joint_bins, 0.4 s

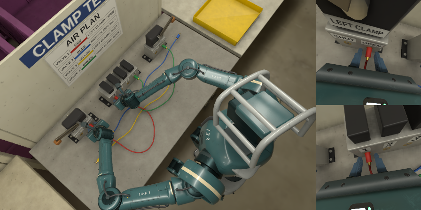R joints 87 -10 -114 56 59 -58 -96, 617 89 60, 62 0 -79, 0 -100 0, 35. L joints 84 52 -106 91 -133 44 64, 616 294 59, 65 1 -76, 1 -100 0, 35. Torso joints 396. Base. Camera 145 322 1213, 22 -27 -94, -79 -62 -1

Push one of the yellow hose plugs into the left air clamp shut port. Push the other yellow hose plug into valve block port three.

147 137 129 162 134 89 175 81 129 125 136 141 115 170 172 81 130 128 128 128
